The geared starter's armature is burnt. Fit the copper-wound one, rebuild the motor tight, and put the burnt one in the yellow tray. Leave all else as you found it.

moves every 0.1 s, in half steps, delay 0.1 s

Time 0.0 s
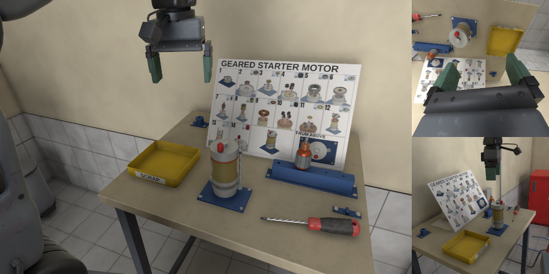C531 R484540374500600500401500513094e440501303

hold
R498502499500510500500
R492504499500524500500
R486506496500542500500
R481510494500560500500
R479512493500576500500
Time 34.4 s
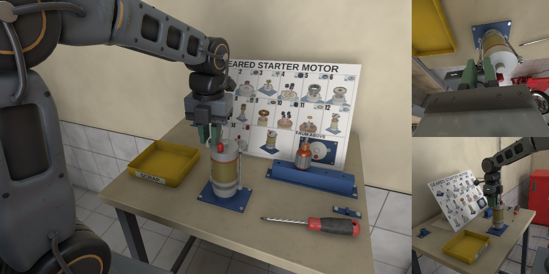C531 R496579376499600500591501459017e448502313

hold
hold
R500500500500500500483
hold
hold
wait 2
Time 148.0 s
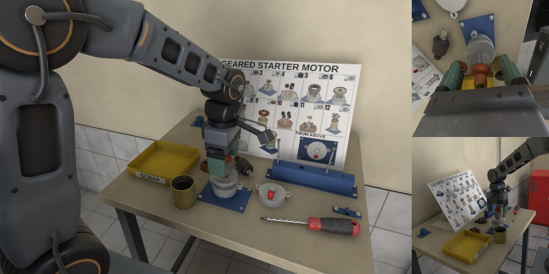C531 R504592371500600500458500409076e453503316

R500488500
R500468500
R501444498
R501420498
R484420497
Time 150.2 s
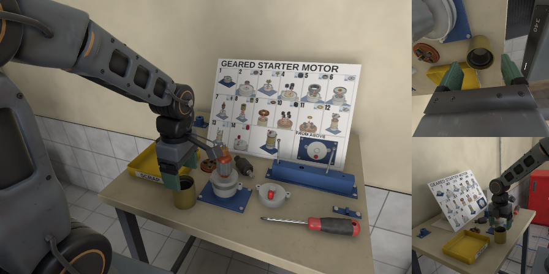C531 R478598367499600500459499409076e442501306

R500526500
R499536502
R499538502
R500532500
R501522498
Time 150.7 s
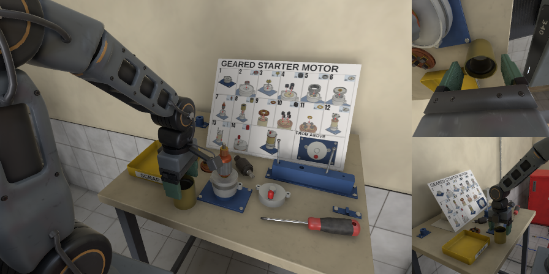C531 R478606367499600500459499409076e445501311

R500512500
hold
hold
hold
R500498500502500501460
R500500500502500501460
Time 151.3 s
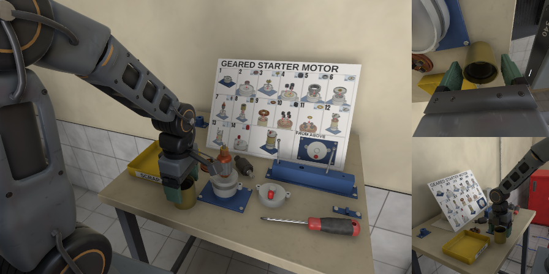C531 R478608367499600500459500409076e446502312

R501500498500500500460
hold
R500500500500500500460
R500500500500500500460
R500500500500500500490
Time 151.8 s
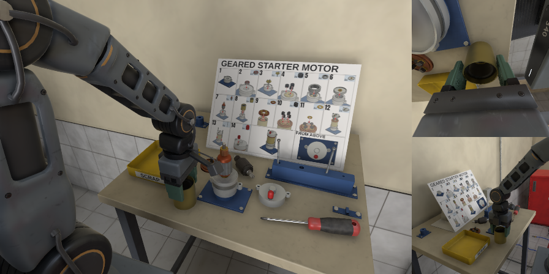C531 R478608367499600500458500409060e446502312

R500500500500500500490
R500488500500500500490
R500470500
R500444500
R502418501
R500404500
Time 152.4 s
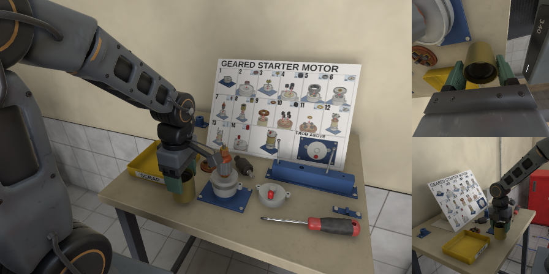C531 R478597367499600500458500409060e442501305

R500400500
R502400501
R506400500
R521406502
R543416507
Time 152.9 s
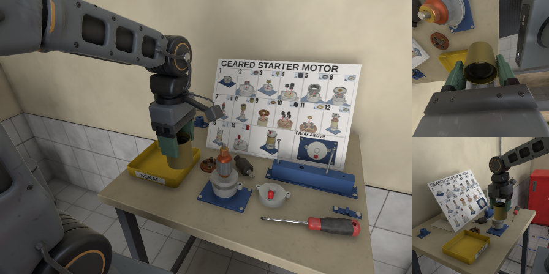C531 R480571367499600500459500409060e436501297

R565438510
R583460514
R590480514
R584496512499502497500
R560510508
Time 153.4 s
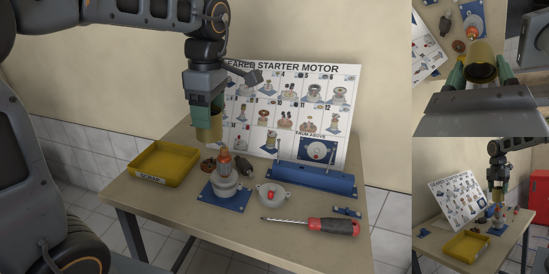C531 R500561370499600500458500409060e444501307

R529520504
R508520501
hold
hold
hold
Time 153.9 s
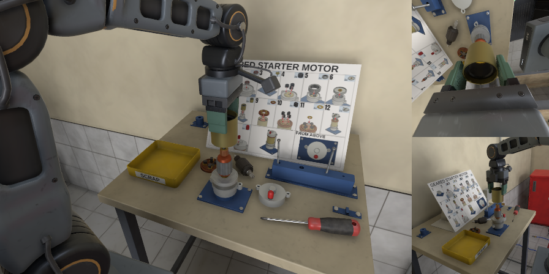C531 R504565371500600500458500409060e447501310

hold
R500498500
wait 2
R498508499
R498522499
R499538502
R500548500
R500544500
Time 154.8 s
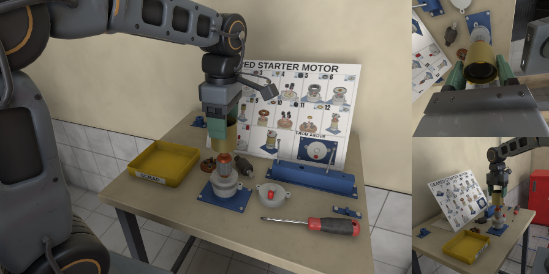C531 R504571371500600500458500409060e448502311

R498532499
R498524499
R500518500
R500510500
hold
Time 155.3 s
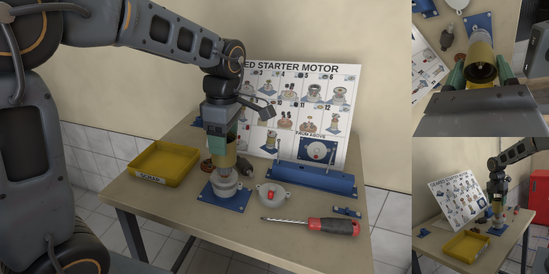C531 R504580371500600500458500409060e449502312

hold
hold
R500506500
R500516500
R500522500
R500522500
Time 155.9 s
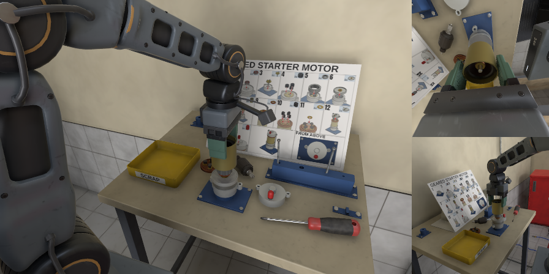C531 R504583371500600500458500409060e450502313

R499522497
R500520500
R500520500
R500520500
R500516500
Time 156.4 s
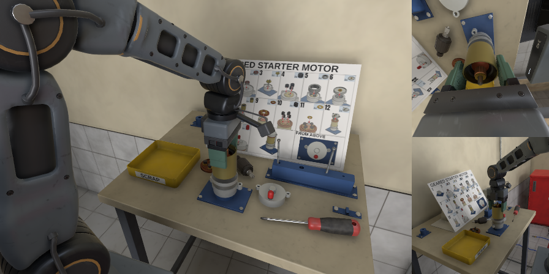C531 R504589371500600500458500409060e452503315

R500510500
hold
hold
R498504499499500502522
hold
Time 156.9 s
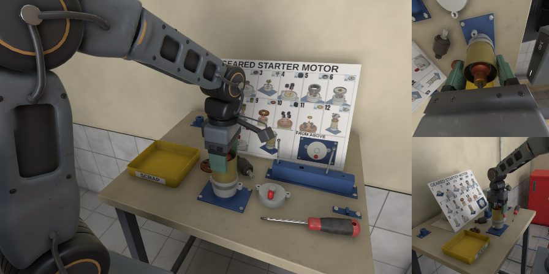C531 R504591371500600500458500409060e452503316

hold
hold
hold
hold
hold
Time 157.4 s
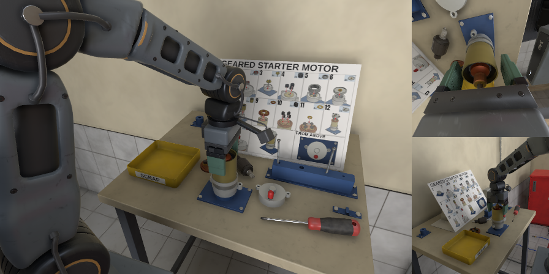C531 R504591371499600500458500409082e452503316

hold
R500496500
R500478500
R502454501
R500426504501498498500
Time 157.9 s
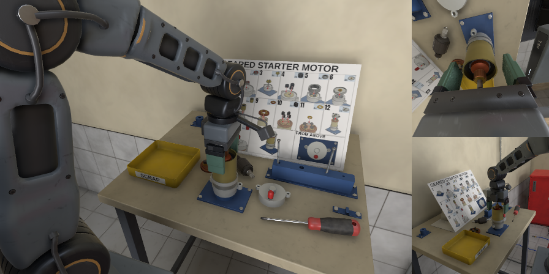C531 R504587371499600500458500409082e451502314

R496410516500496500500
R488424545500490500500
R483456577500482500500
R476494598500476500500
R475524600500476500500
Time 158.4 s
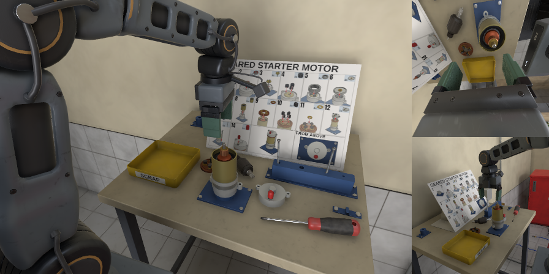C531 R500572385500600500469500405082e452503318

R477554590500478500500
R479576576502482501500
R486594548502488501500
R494606526502494501500
R498606510
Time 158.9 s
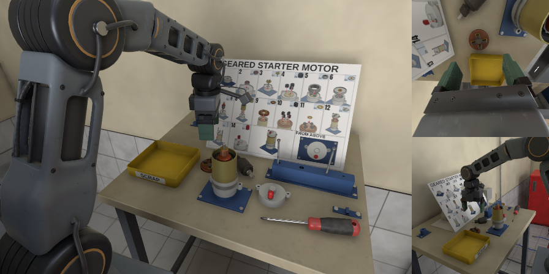C531 R496592402500600500483500401082e458509334

R498598504500498500500
R498572499
R499546497
R501522498
hold
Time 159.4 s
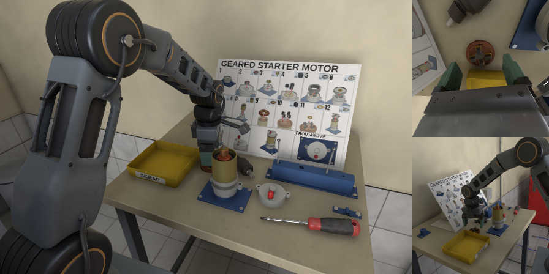C531 R495609402500600500484500401082e461513340

hold
hold
hold
R500518500
R500536500
R500542500
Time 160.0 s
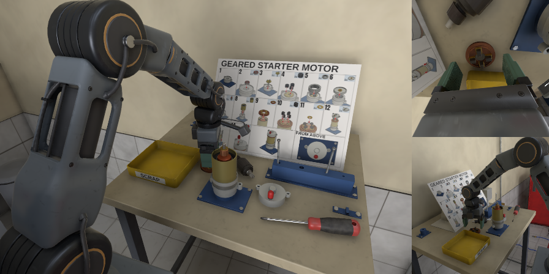C531 R495612402500600500484500401082e462514342

R500534500
R500520500
hold
hold
hold
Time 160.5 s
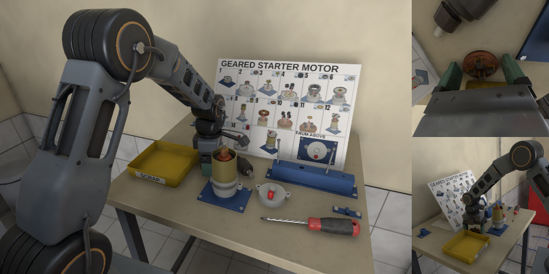C531 R495618402500600500484500401082e463516344

R500500500500500500460
R500500500500500500460
R500500500500500500460
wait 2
R500500500500500500460
R500500500500500500490
R500500500500500500490
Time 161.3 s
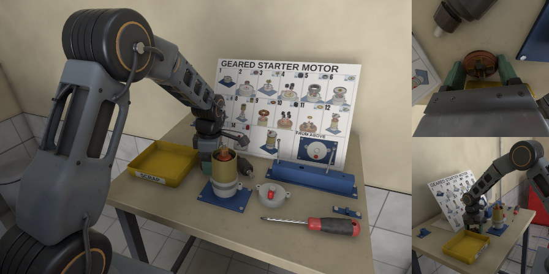C531 R495618402500600500484500401065e463516344

R500490500500500500490
R500470500
R500448500
R500428500
R502414501
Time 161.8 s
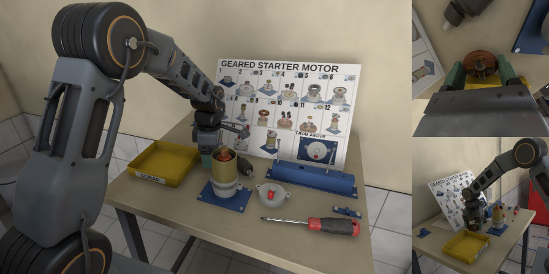C531 R495608402500600500484500401065e461513339

R502408501
R501406498
R502406496500502500500
R504410484500504500500
R510418467499508502500
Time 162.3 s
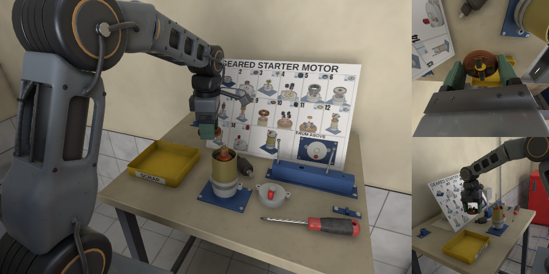C531 R496583401500600500482500402065e456507330

R514434445499514502500
R518456427500518500500
R521474415500520500500
R523484410498520499500
R522494416498520499500
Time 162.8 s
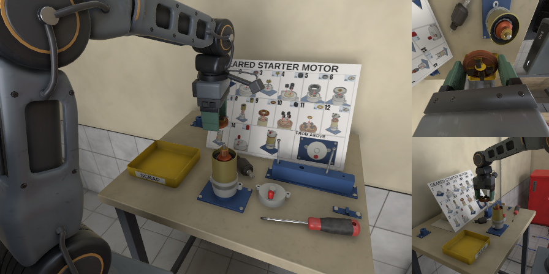C531 R501571382499600501467500406065e451503316

R518504427498518499500
R513514449500512500500
R508524477500506500500
R502522494
hold
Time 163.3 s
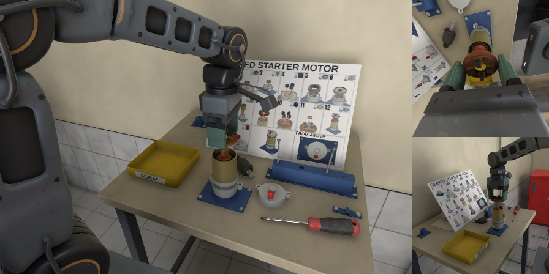C531 R504575371499600500458500409065e448502311

hold
hold
R500500500
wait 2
R500514500
R498526499
R495524496
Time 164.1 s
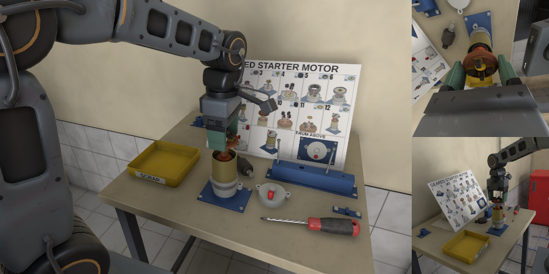C531 R504577370499600500458500409065e449502312

R491516492
R495506491
R503502493
R509500495
R510500498
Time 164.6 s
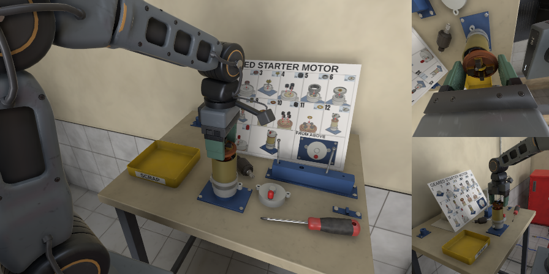C531 R503580369499600501458500409065e448502311

R508500501
R510500502
R509500504
R508498508
R505498509
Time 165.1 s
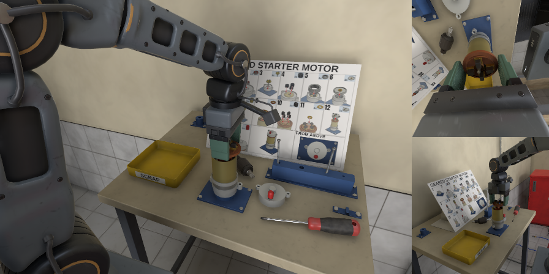C531 R506580369499600500458500409065e450502313

R502500510
R499500508
R496500509
R494500508
R494500508
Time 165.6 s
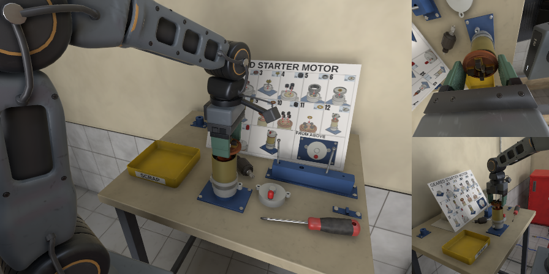C531 R506580372499600500458500409065e451502314

R491498505
R490498502
R490500498
R493500497
R492500494
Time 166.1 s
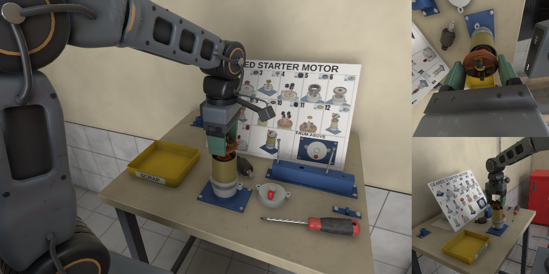C531 R503580372500600500458500409065e449502313

R492500492
R495500491
R499498493
R506500496
R512500498
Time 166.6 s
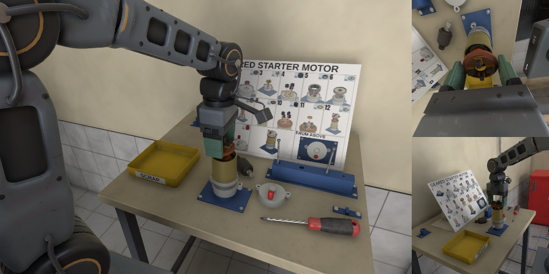C531 R502580371500600501458500409065e448502312

R511500500
R506502500
R502510501
R500516500
R500518500
